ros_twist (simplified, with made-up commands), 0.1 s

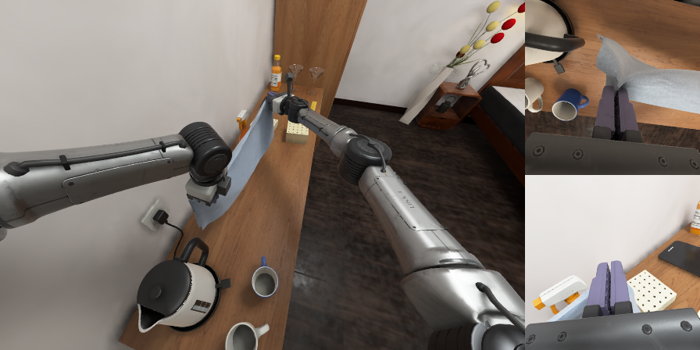R 856 -445 1095, 99 9 -10, 9 -100 1, 2. L 495 -39 1107, 14 13 -98, 69 -72 0, 3. Base. Head -30 52. Camera 225 -38 1493, 53 -31 -79, -50 -87 0

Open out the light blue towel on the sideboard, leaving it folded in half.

right_twist: {linear: {x: 0.000, y: 0.000, z: 0.000}, angular: {x: 0.00, y: 0.00, z: 0.00}}
right_gripper: {position: 0.000}
left_twist: {linear: {x: 0.000, y: 0.000, z: 0.000}, angular: {x: 0.00, y: 0.00, z: 0.00}}
left_gripper: {position: 0.000}
cmd_vel: {linear: {x: 0.000, y: 0.000}, angular: {z: 0.00}}
head: {pan: 0.00, tilt: 0.00}
